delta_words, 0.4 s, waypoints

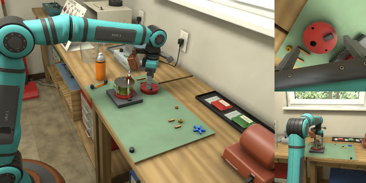R 95 557 1021, 0 100 0, -17 0 -99, 108. Camera 621, 3 52 85, 100 -6 0

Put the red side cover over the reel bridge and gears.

R down 35 away 1
